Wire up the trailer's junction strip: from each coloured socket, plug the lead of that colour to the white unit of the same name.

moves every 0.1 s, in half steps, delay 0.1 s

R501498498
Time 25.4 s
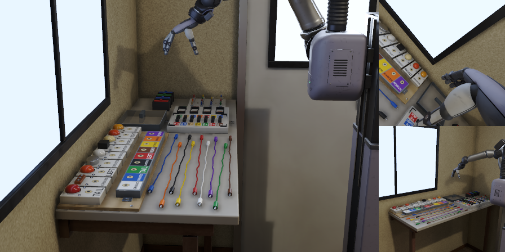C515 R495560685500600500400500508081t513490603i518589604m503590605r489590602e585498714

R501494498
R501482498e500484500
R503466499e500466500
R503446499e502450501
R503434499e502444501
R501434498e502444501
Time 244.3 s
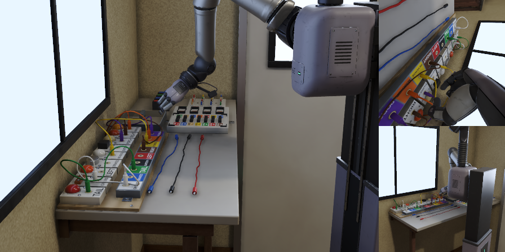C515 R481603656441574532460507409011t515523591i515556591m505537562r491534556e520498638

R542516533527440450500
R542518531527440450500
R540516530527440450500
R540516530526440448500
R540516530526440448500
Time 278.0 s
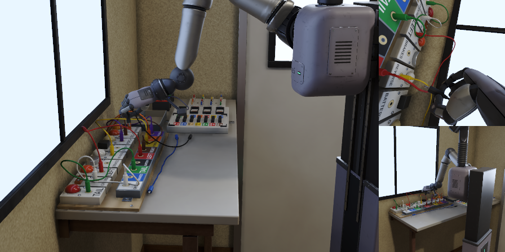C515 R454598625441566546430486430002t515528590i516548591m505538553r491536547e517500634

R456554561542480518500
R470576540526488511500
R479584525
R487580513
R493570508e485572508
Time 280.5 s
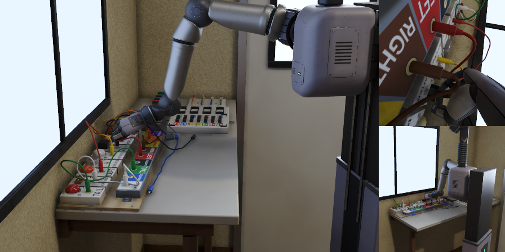C515 R445621637434564540440488421001t513529590i516548591m505538553r491536547e510524638

hold
Rt503510495
R503504499501500498500
hold
hold
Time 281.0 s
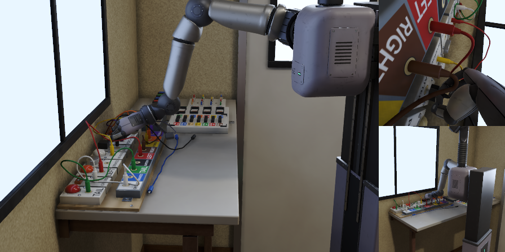C515 R445621637435565540440488421001t513529590i515548591m505538553r491536547e510523638

R503506497500500500500t503513494i503487493
R503510497501500503500t504520488i504481487m500500501
R503512497499500504500t505524484i505478483
R504514499496500505500t505524483i505478482m500501500
R504516499i506477481m500500499
R504518501494500504500t506524483
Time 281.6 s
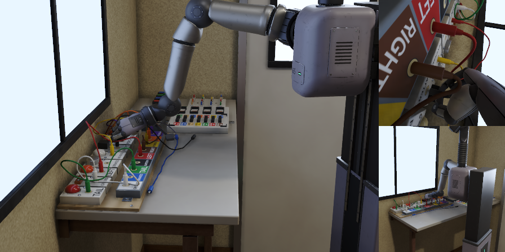C515 R445621637434564539440486421001t512530590i515548592m505538554r491536547e510525638

R504520501495500503500
R504520501495500503500
R504522501495500503500
R503524503495500503500
R502520501497500501500
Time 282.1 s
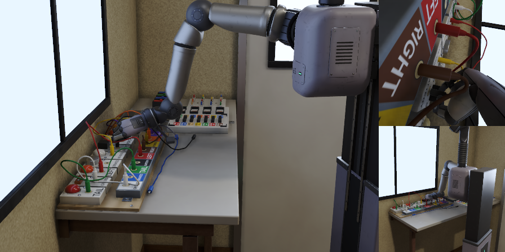C515 R445622637432563537441482422000t511530590i515548592m505538553r491536547e510527640

R503516499501500496500
R503512499506500494500
R501506498510500491500
R501502496512500489500
R501498496512500489500
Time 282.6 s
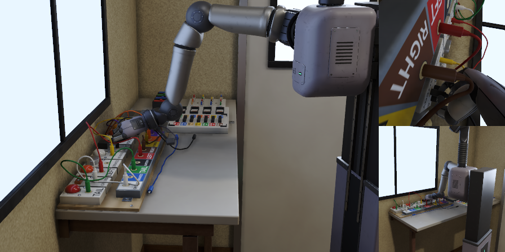C515 R445623637432563537441482422000t511530590i515548592m505538553r491536547e510528639

R501496496
hold
hold
Rt507523484i506477482
Rt506520487i505480486m500501499r500501499
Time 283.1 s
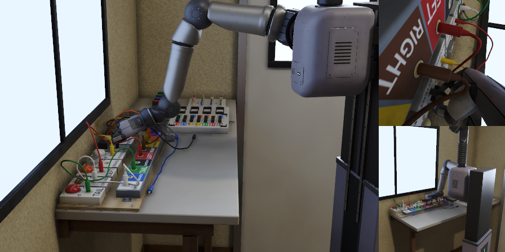C515 R445623637435564541440489421000t512530591i515547592m505538552r491536547e510525637

Rt505516491i504484490r500501498
Rt504514493i503486492r500501499
Rt504509495i502491494m500499502r500499501
R503500499t503501499i500501498m500499505r500499504
Rt502495499i499507499m500499507r500498507
Rt502494500i499508500
Rt502493500i499508500m500500504r500499506
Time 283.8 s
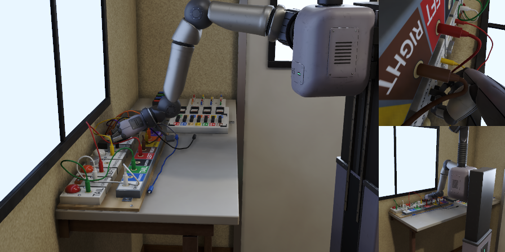C515 R445623637435564541440489421003t513528590i515550591m505537556r492536549e510525637

Rt501497500i500504500m500500504r500499507
Rt500499500i500501500m500499504r500499506
Ri500499500
hold
R501496496
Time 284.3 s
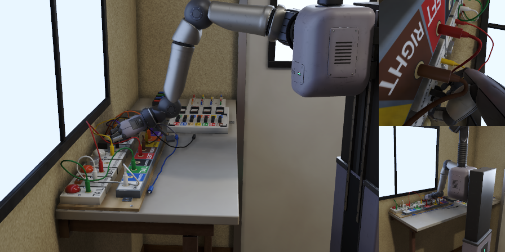C515 R445623637435564541440489421010t514523590i514556592m505536562r492533558e510525637

R513476487
R527452477r500500499
R540416469500498500500
R548392470503494499500r500500498e533388503
R559394493510480491500r500500498e548384520
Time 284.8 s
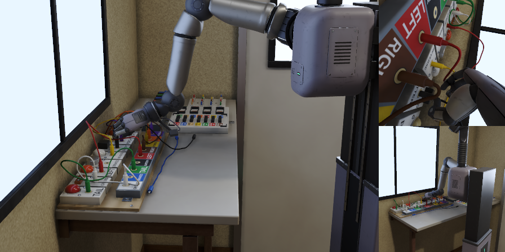C515 R449615634434564540440489421010t514523590i514556591m505536563r492533557e511519637

R572416518518462483500
R580454546527444475500
R582488564530436472500
R579510573534432469500
R578520577535432465500
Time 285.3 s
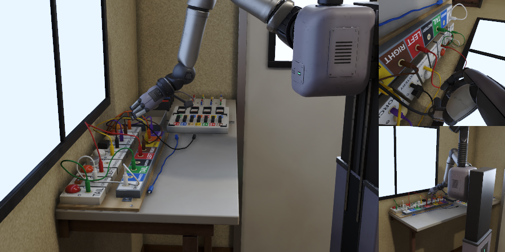C515 R460603637432566531461504408010t514523590i514556591m505536563r492533556e520500643

R574520576534432461500
R572520573535434459500
R569520570534436455500
R567520565534438450500
R562518561534442448500
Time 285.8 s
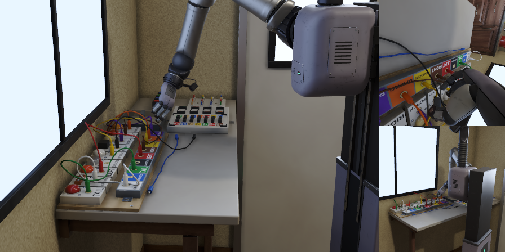C515 R476608653440578517514531406010t514523590i514556591m505536563r492533556e521499643

R561516558535444446500
R557516555536446444500
R556516553536448444500
R552514551536448443500
R550514551536450443500
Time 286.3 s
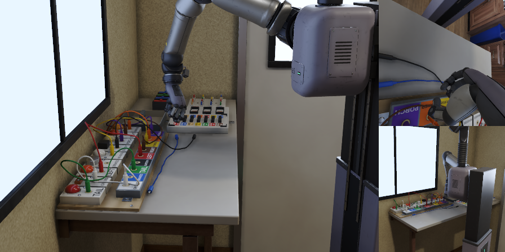C515 R488612665464591519558538428010t514523590i514556591m505536563r492533556e513507629

R551514549536450443500
R549514548536450443500
R549516548536450443500e481596437
R549522548536450443500e488608435
R550536546536450444500
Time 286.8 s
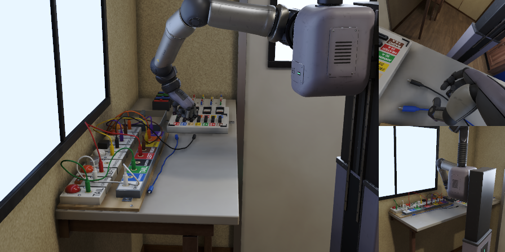C515 R498615675491593535590522462010t514523590i514556591m505536563r492533556e508522617

R545552541534454450500e506634445
R534564530525466464500e509622467
R523570518516478478500e515604482
R513554506e509568499
Re506536500
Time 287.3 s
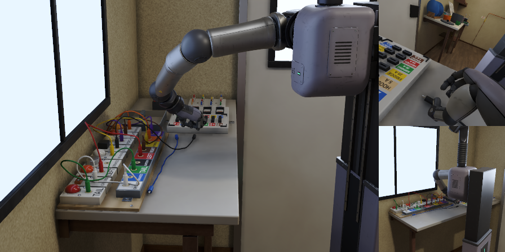C515 R505624683505586550599502487010t514523590i514556591m505536563r492533556e508545609

hold
R503502499500500500500
hold
hold
R500514500
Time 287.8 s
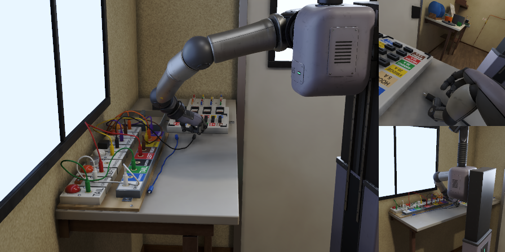C515 R506628683506586551599500489010t514523590i514556591m505536563r492533556e509549609

R501526498
R501534498
R501534498
R501526498
R501516498
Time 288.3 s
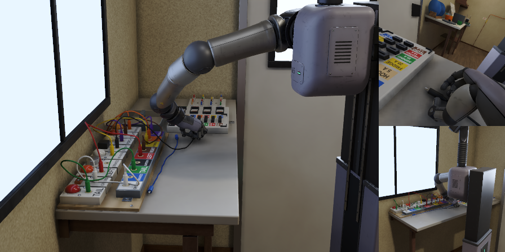C515 R505633683506586551599500489010t514523590i514556591m505536563r492533556e509553610

R503508499
hold
hold
hold
hold
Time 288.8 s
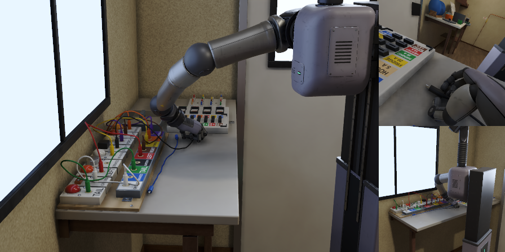C515 R506635683506586551599500489010t515523590i514555591m505536563r492533556e510554611

hold
Rt500503501i500497501
Rt500505500i500496500
Ri501495500
Ri501495500
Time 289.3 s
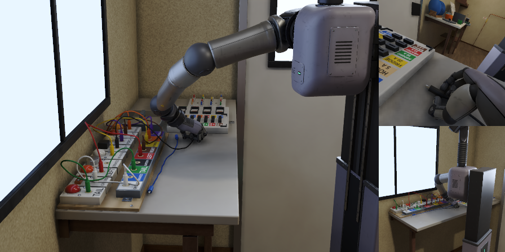C515 R506635683506586551599500489006t515526591i515553591m505536563r492533556e510554611

Ri500495500
Ri500496500
Rt499499500i500499500
Rt500504498i501495498m500500498r500501498
Rt501509496i502491495m500500497r500500497
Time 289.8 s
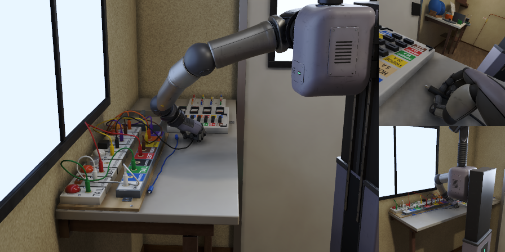C515 R506635683506586551599500488003t515527590i515549592m505536563r492533556e510554611

Rt501510495i502490494
R501496498t501510496i502490495m500500497r500500498
R501474498m500500497r500500498
R501444496t500506497i501494497r500500498
R497408491499502504500t500504498i500496498m500500497r500500498
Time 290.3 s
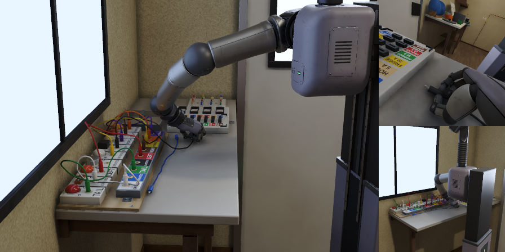C515 R506634683506586551599500489001t515528590i517547591m506536558r492534552e510554611

R494382481495508509500r500500498
R484378461488520523500m500500497r500500498
R474386439482534536500i500496498r500501498
R466412419476544547500
R459438408472550552500m500501499r500501498
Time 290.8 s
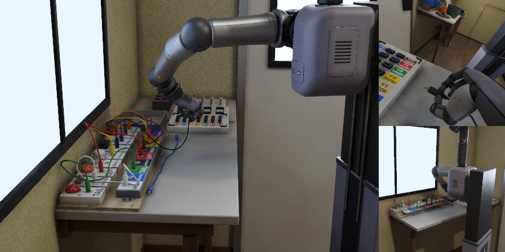C515 R502613677500589545597512477001t515528590i516547591m506536554r492534549e508536605

R457460403469550555500t501505498i501495497m500501499
R457470403469552555500t501507498i501494497r500501499
R457476403468552557500t501508497i501493496m500501499
R457478403470552557500t501509496i502492495
R457480403470552557500i502491495e530414504
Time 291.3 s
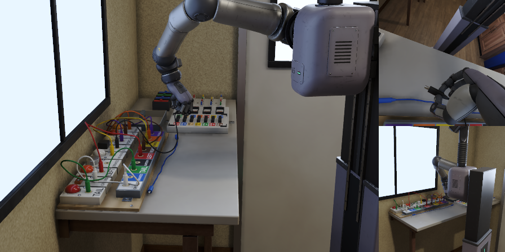C515 R493606658479593530574535443002t515528590i516547591m506538553r492536547e511516603

R457480403470552557500t501508496i501492495e532420505
R457480403471552556500t501509495i499492495
R457480403471552556500t501508496i499493496r500501499
R457480401471552556500t502509496i502492496
R457480401468550557500t502510495i502491495
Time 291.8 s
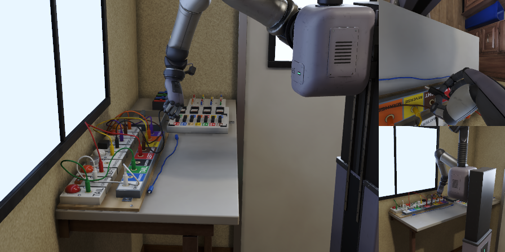C515 R484602639453585524533542415002t514528590i516547591m506538553r492536547e517501603

R459482402468550557500t502509496i502492496
R459482404470552557500t501510495i500491495
R459482404470552557500t502508496i499493496e510492482
R456482405470552557500t502509495i499492495e504502480
R456488405470552557500t502510495e492518485
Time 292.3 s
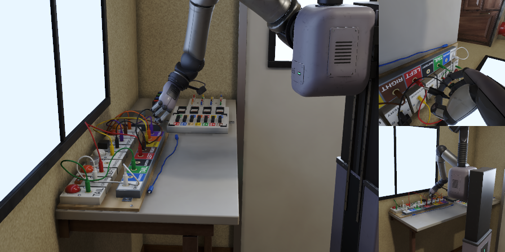C515 R475599620432569527488526404001t514528590i518546591m506538553r492537546e521495602

R457496409471552556500e482532490
R460524425475548549500e467564487
R462552443480538540500e456588485
R471576467487526525500
R479586487493514515500t502508496i499493496
